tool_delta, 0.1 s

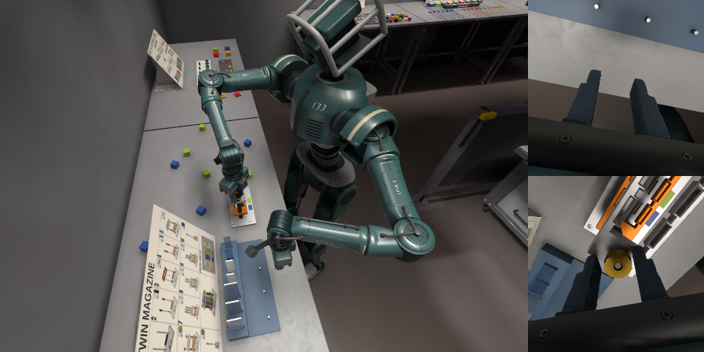R -110 762 589, 2 100 1, 54 -2 84, 34. L 35 772 344, 0 100 0, -19 0 98, 32. Base. Camera 919, -1 74 67, 100 1 0

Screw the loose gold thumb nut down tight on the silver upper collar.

R500500500500500442507 L500500500 B500500500
